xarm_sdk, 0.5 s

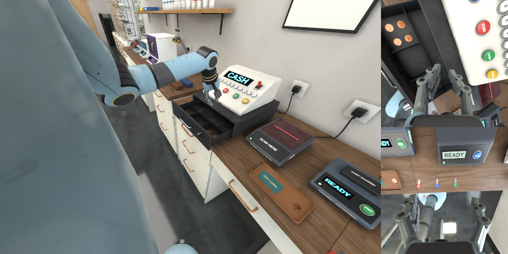R 515 -241 220, 0 0 -100, 0 -100 0, 104. L 510 529 179, 38 14 -92, 88 -36 31, 20. Camera 113 73 513, 38 66 -65, 87 -50 0
right.set_servo_cartesian([515.3, -241.4, 219.6, -179.9, 0.1, 0.0])
right.set_gripper_position(850)
left.set_servo_cartesian([509.7, 529.4, 178.6, 161.4, -14.8, 72.6])
left.set_gripper_position(163)

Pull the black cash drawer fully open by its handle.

right.set_servo_cartesian([515.2, -241.3, 219.8, -180.0, 0.0, 0.0])
left.set_servo_cartesian([390.5, 540.3, 157.1, 160.2, -11.4, 87.4])
